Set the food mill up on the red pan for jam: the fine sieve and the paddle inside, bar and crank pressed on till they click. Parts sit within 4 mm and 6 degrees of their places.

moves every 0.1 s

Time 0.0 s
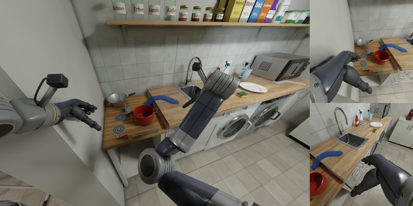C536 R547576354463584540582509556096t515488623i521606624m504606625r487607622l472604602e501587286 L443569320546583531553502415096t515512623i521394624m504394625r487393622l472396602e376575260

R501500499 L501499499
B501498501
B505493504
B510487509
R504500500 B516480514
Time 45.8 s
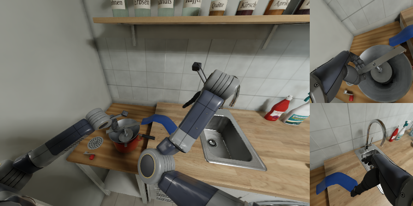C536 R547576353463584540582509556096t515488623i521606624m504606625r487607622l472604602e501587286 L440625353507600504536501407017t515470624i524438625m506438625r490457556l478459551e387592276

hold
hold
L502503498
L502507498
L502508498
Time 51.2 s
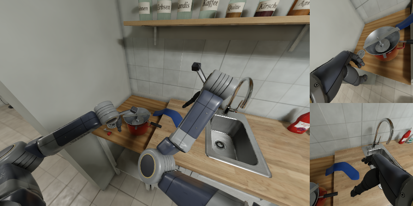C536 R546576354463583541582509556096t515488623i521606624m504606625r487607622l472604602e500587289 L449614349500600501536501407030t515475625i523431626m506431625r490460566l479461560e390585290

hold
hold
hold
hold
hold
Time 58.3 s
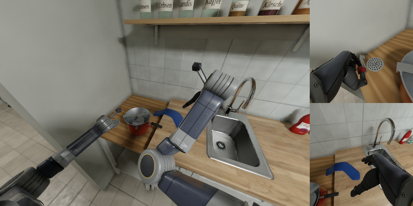C536 R547576353463584540582509556096t515488623i521606624m504606625r487607622l472604602e501587286 L421637375502594535579520442010t517472606i518438608m506455563r490459557l478458552e395604277

L527481502490509513500e509478531
L528481502490509513500e512478532
L529482502489509512500e514478531
L529483502489509512500e518479530
L529483501490508512500e521479529
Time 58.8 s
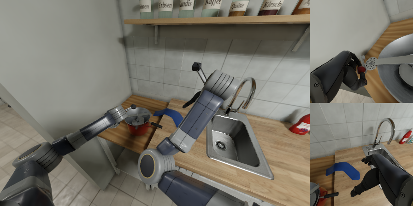C536 R547576353463584540582509556096t515488623i521606624m504606625r487607622l472604602e501587286 L433628375486597519564523427010t517472606i518438608m506455563r490458556l478458551e401592293

L529483501490508512500e522479527
L529483502490509512500e524479525
L529484502490509512500e526480523
L529484501490509512500
L529484501490509512500
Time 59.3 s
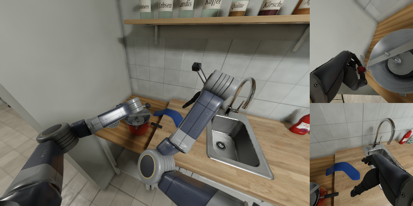C536 R547576353463584540582509556096t515488623i521606624m504606625r487607622l472604602e501587285 L449619376464593503544520412010t517472606i518438608m506455563r490458556l478458551e414581306

L529483502490509512500
L530483501490509512500
L530484501490509512500
L528488501490509512500
L521498500490508512500e528489507
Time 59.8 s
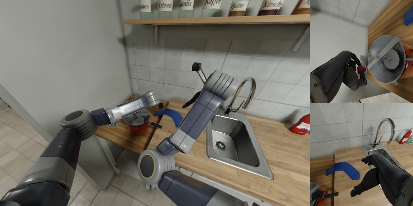C536 R547576353463584540582509556096t515488623i521606624m504606625r487607622l472604602e501587285 L463611377445584494526511404010t517472606i518438608m506455563r490458556l478458551e432573314

L513508500491508511500
L506514500493506508500
L502513499495504505500
L500507498t500499499i501504498m500500501r500499501l501500501
L500502498500501501500
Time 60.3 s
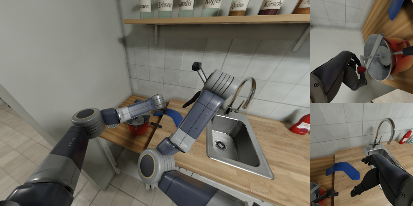C536 R547576353463584540582509556096t515488623i521606624m504606625r487607622l472604602e501587285 L467615377432573490514500401010t517472606i518438608m506455563r490458557l478458551e438572315

hold
L500499499
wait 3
L500499499
hold
L500499499
hold
L500499499
L500501499500500501500
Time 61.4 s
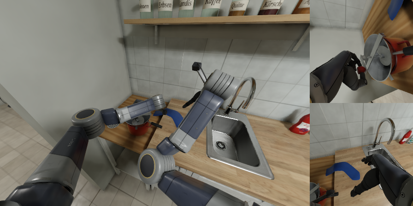C536 R547576353463584540582509556096t515488623i521606624m504606625r487607622l472604602e501587286 L467615378432572491514500401010t517472606i518438608m506455564r490457557l479458552e438572315

L501503498501500503500
L502506497501500503500
L501508498
L500508499
L500506499
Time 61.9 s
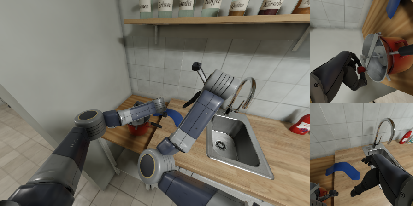C536 R547576353463584540582509556096t515488623i521606624m504606625r487607622l472604602e501587286 L467619377430570491514501401010t517472606i518438608m506455564r490457557l479458552e439574315

L500504498
hold
hold
hold
L500502499
L500505499
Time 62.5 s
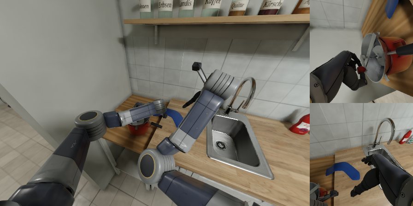C536 R547576353463584540582509556096t515488623i521606624m504606625r487607622l472604602e501587286 L467620377430570491514501401010t517472606i518438608m506455564r490457557l479458552e440575315

L501505499
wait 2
Lt500498499
Lr500500499
hold
L500499499t500499499i500502499
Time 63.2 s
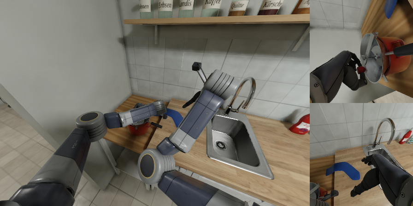C536 R547576353463584540582509556096t515488623i521606624m504606625r487607622l472604602e501587286 L467622377430570491514501401010t517472606i518438608m506455564r490457557l479458552e440576315

Lt500501500i500501500r500500501
L500498499t500502500i500499500
Lt500504501i500497500
L500498499t500504501i500496500
Lt499508500i499490500m500501503r500501502l500501501
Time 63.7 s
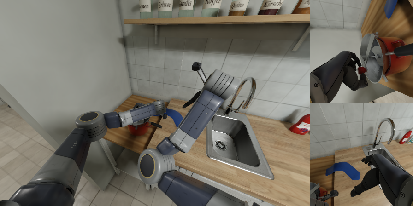C536 R547576353463584540582509556096t515488623i521606624m504606625r487607622l472604602e501587286 L467622377430570491514501401016t517476607i518434608m506455564r490457558l479458552e440576315

L501499500t497513505i497484504m500501506r500502504l500502504
L502499501t497513508i497484508m500501507r500500504l500501503
L502500501t498509507i498488507m500500506r500500504l500501503
L501500501m500500504r500500503l500500503
L501500500t499502501m500500503
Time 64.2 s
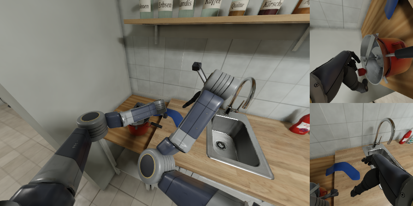C536 R547576353463584540582509556096t515488623i521606624m504606625r487607622l472604602e501587286 L467622378430570491514501401039t514490615i515416616m506457572r490459563l478460556e441576315

L502500500t500501501r500500502
Lt501501501r500500502l500500501
L501499500r500501501l500500501
L500502500t501500500r500501501
L499507499
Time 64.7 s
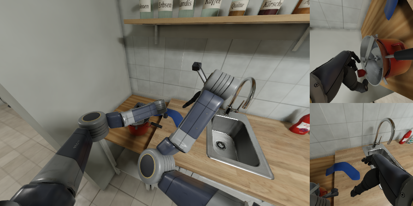C536 R547576353463584540582509556096t515488623i521606624m504606625r487607622l472604602e501587286 L468622379430570491514501401040t515491616i515416616m506457574r490459566l478460559e442576315

L498512498l501501501
L497516498i501500501
L496520498e500506499
L495524498
L494526498i502501503
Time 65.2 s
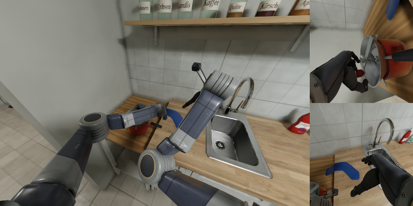C536 R547576354463584541582509556096t515488623i521606624m504606625r487607622l472604602e500588288 L467624382429570495514507401040t515491616i514416614m506456572r490460566l479461559e441578317

L495526498m500500502
Li502500504
Li502500505m500500503
hold
L495521498i503500505m500501503
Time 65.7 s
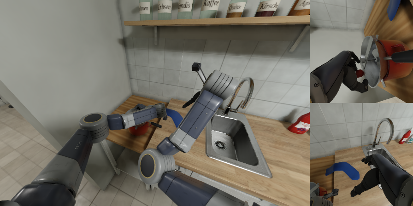C536 R547576354463583541582509556096t515488623i521606624m504606625r487607622l472604602e500588288 L467624382428570497514509401040t515491615i514416615m506456574r490460566l479461559e441578318

L496514499m500501503
L496508500
L497503500i504500503
L498500499m500500499
L498497498
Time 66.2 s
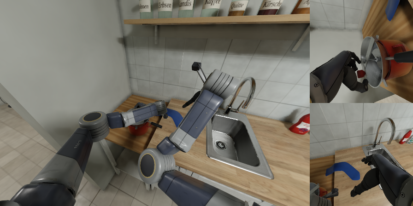C536 R547576354463584540582509556096t515488623i521606624m504606625r487607622l472604602e501587286 L468622380429570493514504401039t515491616i515418619m506457576r490460566l479461559e442576316

L499491498i503497501
L499483498i502497500
L499477498i499499498
L500476498i498500498
L500481498i498501498e500487501
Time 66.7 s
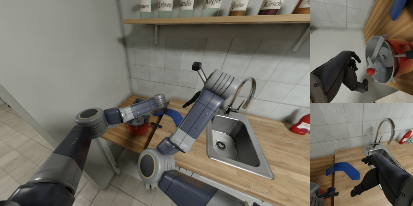C536 R547576353463584540582509556096t515488623i521606624m504606625r487607622l472604602e501587286 L468614380430570491514502401040t515491616i517415618m506457575r490460566l479461559e441572316

Le502493501
L500498499i499500499
hold
hold
hold
L501491494t500502503i500496506
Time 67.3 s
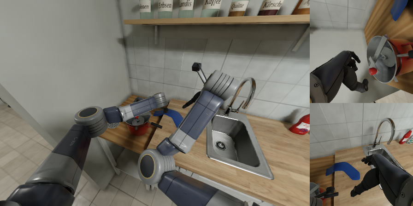C536 R547577353463584540582509556096t515488623i521606624m504606625r487607622l472604602e501587285 L468612380430570491514501401040t515491616i515416616m506457575r490460566l479461559e441571316

L503482488t500509508i500489509
L504474478t500517508i500482507
L506470469t499517505i501485502
Re501501501 L507469464t503512500i501491499e495481500
L508472463t500506499i500497499e496463498
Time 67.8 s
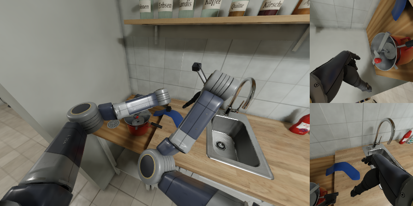C536 R547576353463584540582509556096t515488623i521606624m504606625r487607622l472604602e501587285 L471599367430571492513502401069t515510624i515395624m506457575r490460566l479461559e438564316

L506479468e499455496
L504485477e501463495
L502492488e502480497
L501497495
hold
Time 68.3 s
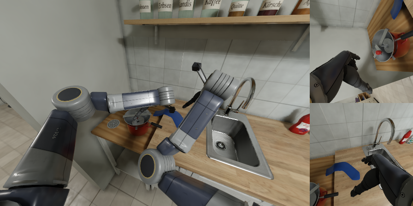C536 R547576353463584540582509556096t515488623i521606624m504606625r487607622l472604602e501587286 L472592358430570491514502401072t515512623i515395624m506457575r490460566l479461559e437549314

hold
hold
hold
hold
hold
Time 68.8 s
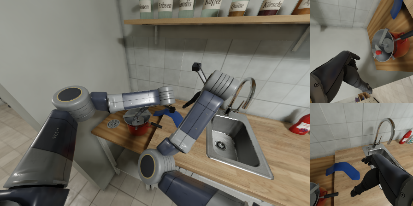C536 R547576353463584540582509556096t515488623i521606624m504606625r487607622l472604602e501587286 L472592357430570491514501401072t515512623i515395624m506457575r490460566l479461559e437549314

hold
hold
hold
hold
hold
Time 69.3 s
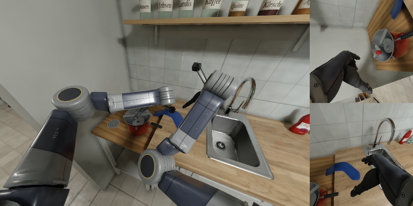C536 R547576353463584540582509556096t515488623i521606624m504606625r487607622l472604602e501587286 L472592357430570491514501401072t515512623i515395624m506457575r490460566l479461559e437549314

done
